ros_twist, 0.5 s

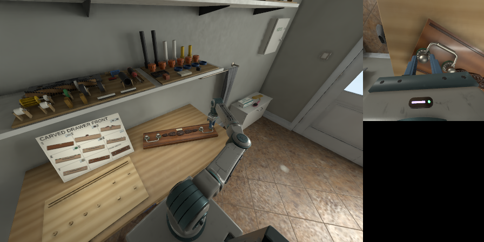R 361 -589 59, 0 1 -100, -3 100 1, 32. Base. Camera -14 94 765, 55 -50 -67, -67 -74 0

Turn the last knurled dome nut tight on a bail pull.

twist: {linear: {x: 0.000, y: 0.001, z: 0.000}, angular: {x: 0.00, y: 0.00, z: 2.05}}
gripper: {position: 0.033}
cmd_vel: {linear: {x: 0.000, y: 0.000}, angular: {z: 0.000}}
